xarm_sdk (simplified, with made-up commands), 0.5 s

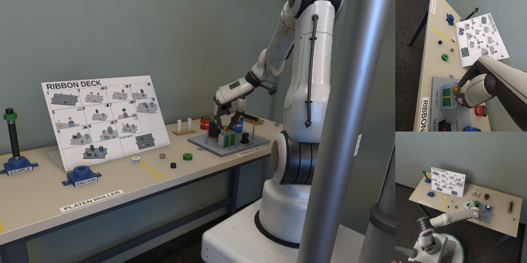R 502 -266 107, 22 -18 -96, 63 77 0, 9, tips 21 45 176, 22 87 178, 10 64 89, -14 60 80, -31 59 72. Base. Camera -204 604 450, 67 -67 -32, -70 -71 5
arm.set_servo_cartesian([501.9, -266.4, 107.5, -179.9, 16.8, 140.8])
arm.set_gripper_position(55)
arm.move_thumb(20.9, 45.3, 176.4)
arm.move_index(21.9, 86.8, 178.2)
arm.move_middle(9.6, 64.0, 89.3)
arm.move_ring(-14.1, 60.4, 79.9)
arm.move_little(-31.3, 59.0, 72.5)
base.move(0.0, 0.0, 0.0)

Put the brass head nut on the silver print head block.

arm.set_servo_cartesian([502.8, -264.5, 107.3, -179.7, 16.9, 140.8])
arm.set_gripper_position(0)
arm.move_thumb(22.2, 60.7, 172.2)
arm.move_index(24.0, 72.4, 173.9)
arm.move_middle(9.5, 64.1, 89.2)
arm.move_ring(-14.3, 60.8, 79.8)
arm.move_little(-30.8, 59.0, 72.3)
base.move(-0.1, 0.0, 0.0)
